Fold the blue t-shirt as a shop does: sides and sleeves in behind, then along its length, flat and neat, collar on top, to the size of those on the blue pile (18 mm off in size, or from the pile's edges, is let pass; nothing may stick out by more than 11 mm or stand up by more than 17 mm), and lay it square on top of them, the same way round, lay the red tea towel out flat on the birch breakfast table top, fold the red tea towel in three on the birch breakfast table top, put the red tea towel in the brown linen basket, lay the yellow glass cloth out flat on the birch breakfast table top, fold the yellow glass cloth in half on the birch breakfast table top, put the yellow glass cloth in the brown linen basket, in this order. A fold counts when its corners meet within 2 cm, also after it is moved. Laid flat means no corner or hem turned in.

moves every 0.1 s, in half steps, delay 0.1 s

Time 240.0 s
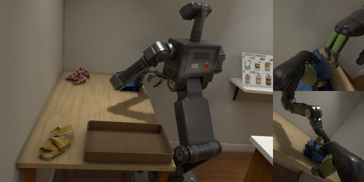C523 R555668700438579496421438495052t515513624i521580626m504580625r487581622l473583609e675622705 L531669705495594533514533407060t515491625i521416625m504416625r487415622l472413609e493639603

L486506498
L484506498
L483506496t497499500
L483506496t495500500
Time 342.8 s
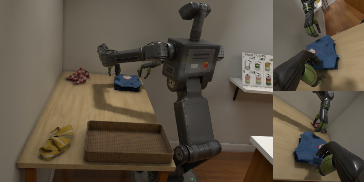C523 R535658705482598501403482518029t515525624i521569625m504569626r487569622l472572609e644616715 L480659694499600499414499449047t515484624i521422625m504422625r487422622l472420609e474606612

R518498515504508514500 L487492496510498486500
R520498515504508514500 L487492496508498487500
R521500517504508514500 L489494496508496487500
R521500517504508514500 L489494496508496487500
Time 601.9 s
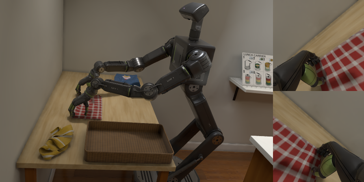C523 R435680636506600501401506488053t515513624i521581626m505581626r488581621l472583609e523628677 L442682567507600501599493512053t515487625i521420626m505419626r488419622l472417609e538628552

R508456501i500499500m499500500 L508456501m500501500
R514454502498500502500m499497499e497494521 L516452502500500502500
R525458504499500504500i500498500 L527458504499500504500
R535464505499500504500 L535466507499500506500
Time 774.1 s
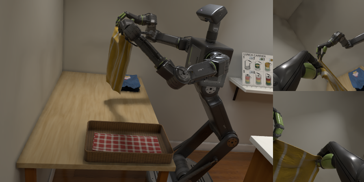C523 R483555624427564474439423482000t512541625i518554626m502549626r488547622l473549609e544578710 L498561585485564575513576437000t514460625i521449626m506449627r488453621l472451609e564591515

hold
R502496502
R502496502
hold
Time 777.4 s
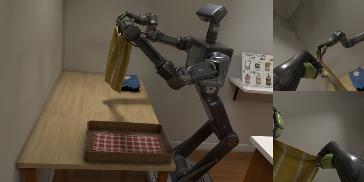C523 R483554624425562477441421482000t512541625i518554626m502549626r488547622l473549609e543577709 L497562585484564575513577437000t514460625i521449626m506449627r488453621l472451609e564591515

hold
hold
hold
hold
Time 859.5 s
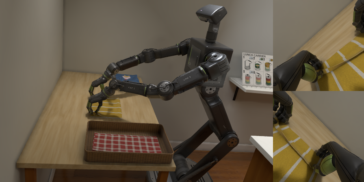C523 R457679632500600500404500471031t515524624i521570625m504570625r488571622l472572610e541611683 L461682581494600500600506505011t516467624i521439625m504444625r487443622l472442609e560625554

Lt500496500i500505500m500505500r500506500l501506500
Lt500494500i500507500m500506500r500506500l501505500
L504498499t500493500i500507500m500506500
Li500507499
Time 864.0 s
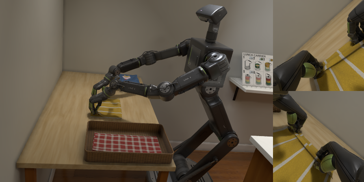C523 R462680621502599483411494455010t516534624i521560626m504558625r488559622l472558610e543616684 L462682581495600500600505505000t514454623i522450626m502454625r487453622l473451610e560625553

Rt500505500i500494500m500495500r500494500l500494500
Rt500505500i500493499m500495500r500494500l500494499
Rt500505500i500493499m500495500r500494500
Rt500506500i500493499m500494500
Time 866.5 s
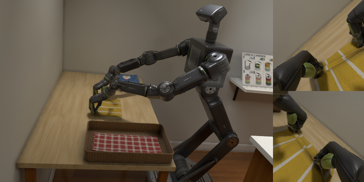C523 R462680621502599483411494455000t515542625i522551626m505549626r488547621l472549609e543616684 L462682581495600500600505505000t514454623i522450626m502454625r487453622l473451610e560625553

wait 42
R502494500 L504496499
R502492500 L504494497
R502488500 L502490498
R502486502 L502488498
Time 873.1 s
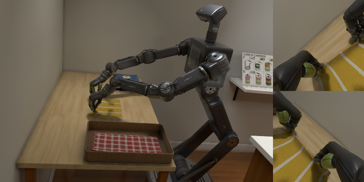C523 R456675621502599483411494455000t516542625i522552626m506549626r488547621l472549609e540612679 L462677579495600500600505503000t514453623i522451625m502453625r487453622l473451610e560624551

R503500504 L502500500498508502500
R503500504 L502502500498510502500
R501500506 L502502500500512502500
R501500506 L502502500500512502500
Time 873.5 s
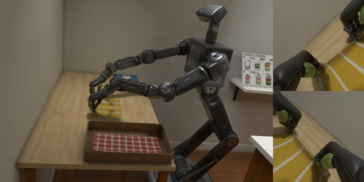C523 R455676621502599483411494455000t516542625i522552626m506549626r488547621l472549609e541612678 L461677579493600500600507497000t514453623i522451625m502453625r487453622l473451610e561624550

R501500504 L502500500500510502500
R503500504 L502502500500510502500
R503500504 L502502500500510502500
R503500504 L502502500501512504500
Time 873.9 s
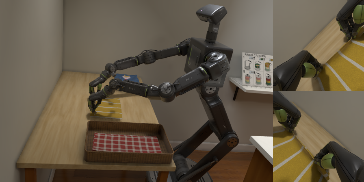C523 R455676622502599483411494455000t516542625i522552626m506549626r488547621l472549609e541612677 L461678580492600502599508489000t514453623i522451625m502453625r487453622l473451610e561624549

R503500504 L502500502500512502500
R503500504 L502502500500510502500
R503500504 L502500500498508502500
R503500504 L502500500498506502500
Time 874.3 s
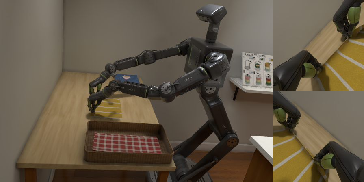C523 R454677622502599483411494455000t516542625i522552626m506549626r488547621l472549609e541613676 L461678580491600503598510482000t514453623i522451625m502453625r487453622l473451610e561624548

L502500502500506502500
hold
hold
hold
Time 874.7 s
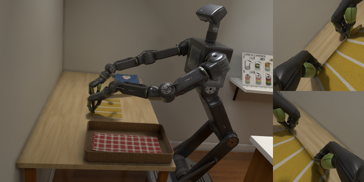C523 R454677622502599483411494455000t516542625i522552626m506549626r488547621l472549609e541613676 L461679580490599503597511478000t514452623i522451625m502453625r487453622l473451610e561624548

R502498502500502502500t503529486i498482492m499493495r500502501l500502501 L502498498500500502500t505478488i497514493m502506496r500498500l499499500
R500498502499502506500t501512494i499495497m499503498r499508501l499507501 L500498498501498504500t503494496i499500499m501497499r500494500l498492501
R498498502499504510500t500491499i500510500m499514499r499521502l499517501 L498500498501496508500t501514501i498487500m501482502r499483500l498484501
R496500503498506514500t500483500i501513500m500513500r500515500l500518500 L498500498502496512500t501521502i497481501m501486500r500485500l500480500
R496500501496508517500t500482500i500516500m500514500r501509499 L498500498502494514500t501526503m501487499r501490499l501486499e505508495
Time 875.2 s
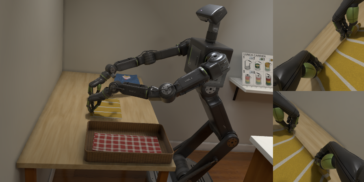C523 R453678623497598483410490457000t515542624i521555626m504553625r487554622l471556610e541613677 L460679580487599503597514479000t514452621i523448625m503448625r487447622l471444610e562625548

R498500502496508517500t500488500i500509499m500509500r501505499l501507499 L496500499502494514500t501514501i499491500m501492499r501492500
R499498504498508516500t500496500i500503499m500505500 L498500500502496514500t500505500r500495500l501498499
R499500504498506514500i500499499 L500500498504496512500
R501500504497504510500t500501500i500499500 L500498498503498508500
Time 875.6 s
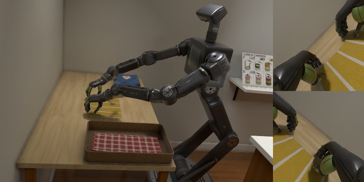C523 R451678624485597482410479462028t515525624i521568625m504567625r488566622l472570609e542616681 L458680580477597504596523483027t515475624i521433625m504433625r488433622l472430609e564628547

R502498502499502506500t500501500 L499498496501498504500
R502498502499502504500
hold
hold
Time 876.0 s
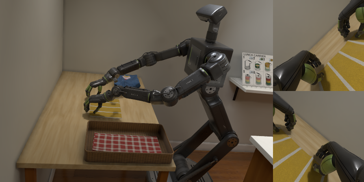C523 R450679624479596480410473465027t515526624i521567625m504568625r488567622l472570609e543617683 L458680579473596504595527485027t515474624i521433625m504432625r487432622l473430609e565629546

hold
L504498501500500502500
hold
R506496499
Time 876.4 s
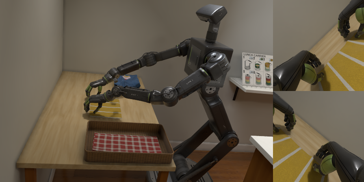C523 R450679624479596480410473465027t515526624i521567625m504568625r488567622l472570609e544617683 L458680579473596505595528485027t515474624i521433625m504432625r487432622l473430609e565629546

L502496500
hold
hold
R504492499502502498500t500494500i500506500m500506500r500507500l500506500 L504492499500498498500t500506500i500493500m500494500r500493500l500493500
R506486499504504497500t500487500i500513500m500513500r500510500l500512500 L504486497499498496500t500513500i500487500m500487500r500489500l500488500
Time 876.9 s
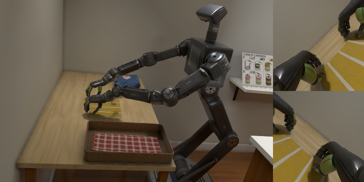C523 R450679624479596480410473465027t515526624i521567625m504568625r488567622l472570609e544618683 L458680579473596505595528485027t515474624i521433625m504432625r487432622l473430609e565629546

R508478497505504495500r500511500 L505478495499496494500r500489500
R508474501505506493500r500508500 L507476493499494492500r500492500
R510474499507508491500l500503500 L509476493501492490500m500498500l500498500
R512478498508508489500 L511478492500490488500l500499500
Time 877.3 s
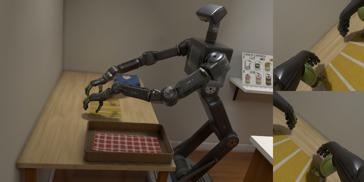C523 R451676624481597484409476467049t515515624i521579625m504579625r488578622l472581609e543616684 L458677578476597503596524487050t515485624i521421625m504421625r487422622l472419609e564628545

R514482496508508489500 L513480492500490488500
R516484498507508491500 L515482490498490486500
R518486497507508491500 L516486487498490486500
R518488499508510489500e490482489 L519486489500490488500
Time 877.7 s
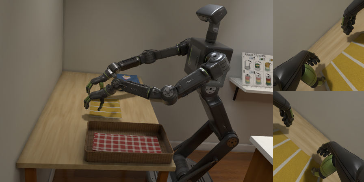C523 R454672624488599490405486472052t515513624i521580625m504580625r488581622l472583609e542613683 L461673576486599501599514495053t515487624i521420625m504420625r487419622l472418609e563626545

R520490497508510489500 L522490487500492488500
R520490497509508491500 L522492487500492488500
R520492497507506491500 L519494489499492490500
R516494498505506493500 L515494492499494492500
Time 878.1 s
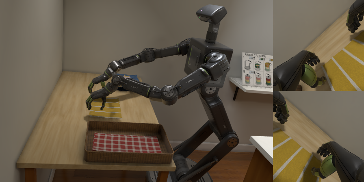C523 R458670624496600497403495478052t515513624i521580625m504580625r488581622l472583609e540610682 L465671573495600501600505501053t515487624i521420625m504420625r487419622l472418609e563626543

R512496500503504495500 L513496494499496494500
R510498499504502497500 L510496497499498496500
L506498499500498498500
hold
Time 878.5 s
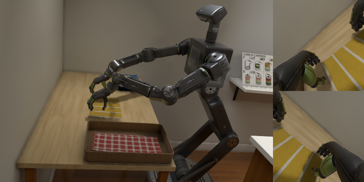C523 R460670623499600500402500481052t515513624i521580625m504580625r488581622l472583609e540609681 L468671572500600500600500505053t515487624i521420625m504420625r487419622l472418609e563626542

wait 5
R502498502
hold
hold
B496498500
R502496500 B485494501
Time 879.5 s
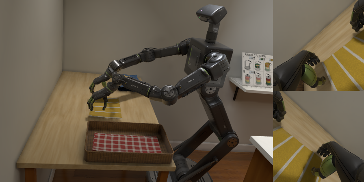C523 R460670623500600500402500481052t515513624i521580625m504580625r488581622l472583609e540609681 L468671572500600500600500505053t515487624i521420625m504420625r487419622l472418609e563626543

L506494501 B470488502
B460483502
B457482502
B464485502
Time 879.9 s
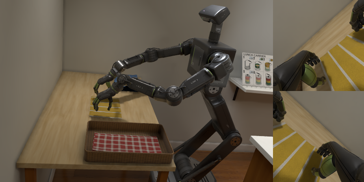C523 R470670627500600501402500481052t515513624i521580625m504580625r488581622l472583609e550609687 L478671576500600500600500506053t515487624i521420625m504420625r487419622l472418609e574626547

B478491501
hold
hold
hold
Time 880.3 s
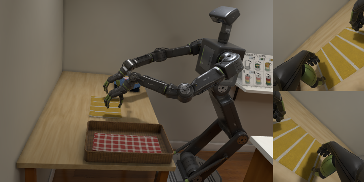C523 R482669634499600500402499480052t515513624i521580625m504580625r488581622l472583609e559609691 L490670583499600500600501506053t515487624i521420625m504420625r487419622l472418609e584625554

hold
R511490506
hold
hold
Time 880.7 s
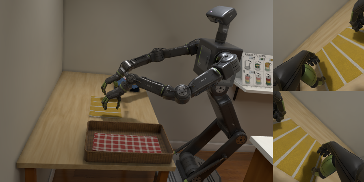C523 R479670633500600500402500480052t515513624i521580625m504580625r488581622l472583609e559609691 L487671581500600500600500506053t515487624i521420625m504420625r487419622l472418609e584626553

hold
hold
hold
R502500502 L502500502
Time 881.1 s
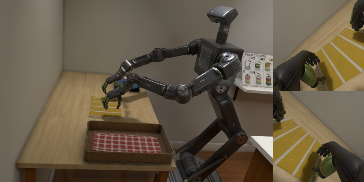C523 R480670633500600500402500480052t515513624i521580625m504580625r488581622l472583609e559609691 L488671582500600500600500506053t515487624i521420625m504420625r487419622l472418609e584626553

R501504504 L500504502
R497510505 L497512505
R495516505 L493516505500502500500
R494520503 L490522503
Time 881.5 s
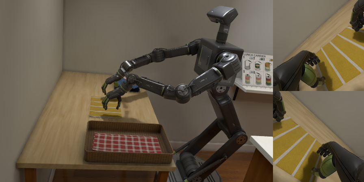C523 R479672634500600500402500480052t515513624i521580625m504580625r488581622l472583609e559610690 L487673582500600500600500506053t515487624i521420625m504420625r487419622l472418609e583626554

R494524503500502500500 L490524503
R496526503 L495526505
R501526504 L498526502
R502522502 L502522502
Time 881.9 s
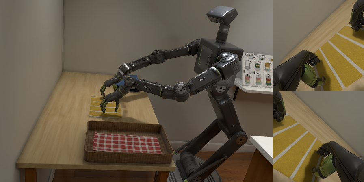C523 R477677634500600500402500481052t515513624i521580625m504580625r488581622l472583609e560612687 L485678583500600500600500505053t515487624i521420625m504420625r487419622l472418609e582625558

R502518502 L502518502
R502512500 L502512502
R502506500 L502506502
R502502500 L502502500
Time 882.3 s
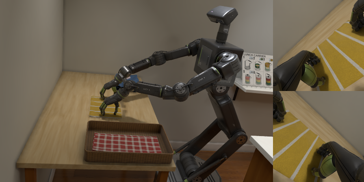C523 R477682634500600500402500481052t515513624i521580625m504580625r488581622l472583609e560614685 L484683583500600500600500505053t515487624i521420625m504420625r487419622l472418609e582626560

Rm500500501
hold
hold
hold
R512502502t500501500 L510500501
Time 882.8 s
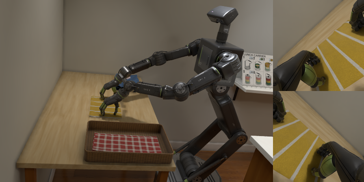C523 R477682634499600500402499481052t515513624i521580625m504579625r488581622l472583609e560614684 L484683583500600500600500505053t515487624i521420625m504420625r487419622l472418609e582626560

R521502503m500502500 L521500503
R533502505i500501500m500501500 L531500504
R544502508 L541500504i501500501m500500501
R552502509 L549500505
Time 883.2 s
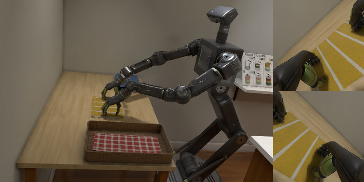C523 R481682635499600500402499481052t515514624i521581625m504581625r488581622l472583609e561615689 L488683584499600500600501505053t515487624i521420625m504420625r487419622l472418609e584628558

R558502508e509504545 L555502506
R560502507i500499500 L559502505
R560500509m500499501 L562502507
R560500507t500499501 L559502505i500501499
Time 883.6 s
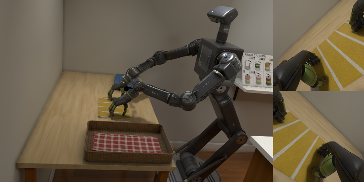C523 R492682636499600500402499481052t515514624i521581625m504582625r488581622l472583609e563616699 L500683585499600500600501505054t515487624i521419626m504419626r487419622l472418609e592635551

R560502507t500499500 L557502506m500501499
R560502507m500498500 L559502505e530514473
R560502509 L560502507
R560502509m500498500 L559500505m500501500
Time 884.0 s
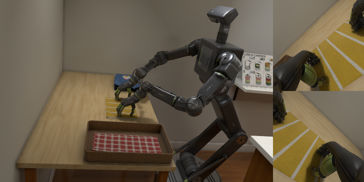C523 R502682637499600500402499481052t515514624i521580625m504581626r488581622l472583609e567618707 L510683586499600500600501505053t515487624i521420625m504419625r487419622l472418609e600639545

R560502507m500498500 L558500508i499500500
R562502507e514502526 L558500508
R560500507 L558502508t500500501
R560500509m500498500 L557502506
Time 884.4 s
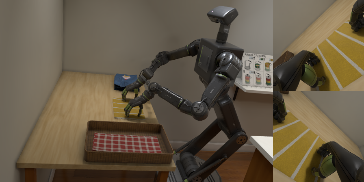C523 R516682639499600500402499481052t515513624i521580625m504580626r488581622l472583609e570620713 L523683588499600500600501505052t515487624i521420625m504420625r487419622l472418609e607642541

R560500507 L557500506
R560500507 L559502505
R560500507 L559502505
R558500508 L558502508
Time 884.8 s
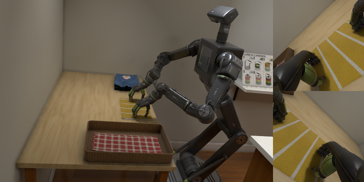C523 R528682640499600500402499481052t515513624i521580625m504580625r488581622l472583609e574622718 L535683589499600500600500505051t515486625i521420625m504420625r487419622l472418609e615645538

R553500506m500500499e513504516 L553502506
R545500505e508500513 L545502505t500502500
R537500507 L539502504
R529500504 L529502504
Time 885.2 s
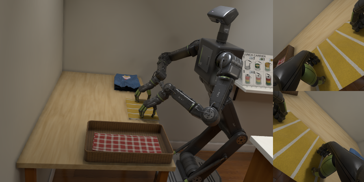C523 R538682642499600500402499481052t515513624i521580625m504580625r488581622l472583609e577623722 L544683590500600501600500505051t515486625i521420625m504420625r487419622l472418609e621646535

R521500503 L520502501
Rm500501501 L512502500i501500500
Lt500502500m500500501
hold
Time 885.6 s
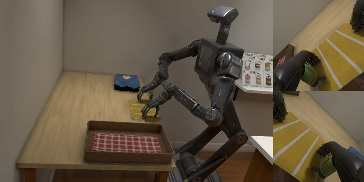C523 R542682642500600500402500481052t515513624i521581625m504580625r488581622l472583609e578623723 L549683591500600500600500505052t515486625i521420625m504420625r487419622l472418609e624647535

Lt500502499
Ri500499500
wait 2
Lt500499500
Lt500499501m500499500 B500494500
B500483500
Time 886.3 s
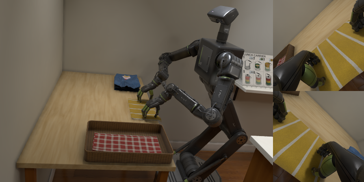C523 R542682642500600500402500481052t515513624i521581625m504580625r488581622l472583609e578623723 L549683591499600500600501505053t515488624i521420625m504420626r487419622l472418609e624647535

R501500504 B500473500
Rm500501500 Lt501499500i499500500 B500472500
B500482500
Rm500501501 Lt502499500
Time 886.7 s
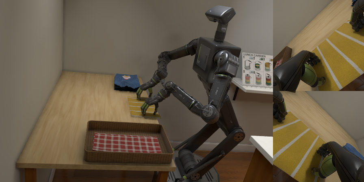C523 R540682653500600500402500481052t515513624i521580625m504580625r488581622l472583609e577623732 L547683602500600500600500505053t514487624i521420625m504419625r487419622l472418609e623647544

Lm501500500
Rm500501501
hold
Li501500501
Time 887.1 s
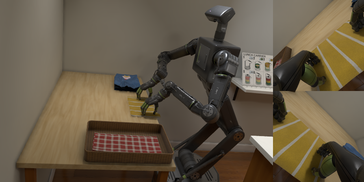C523 R541682652500600501402500481052t515513624i521580625m504580626r488581622l472583609e576623733 L548683601500600501600500505052t516487625i521420625m505420625r487419622l472418609e623647545

hold
Lt499500500m499499501
R502500500
hold
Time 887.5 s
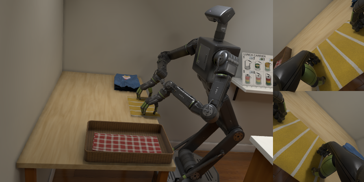C523 R540682653500600500402500481052t515513624i521580625m504580626r488581622l472583609e577623733 L547683601500600500600500505052t515487624i521420626m504420625r487419622l472418609e623647545

R502498500500500500500m500501500 L502498500500500500500
hold
hold
Li500499500
Li500499499m500500499
